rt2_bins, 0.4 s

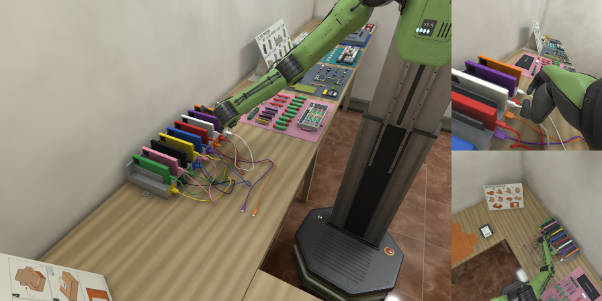R 295 -565 120, -7 -37 -93, -98 -15 13, 5, tips 17 33 106, 18 61 108, 6 43 73, -10 41 65. Base. Camera 1056 40 789, -61 -48 -63, -60 80 -2

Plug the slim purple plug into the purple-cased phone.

0 126 134 131 126 128 129 242 128 128 128 128 128 128 128 128 128 128 127 129 128 128 128
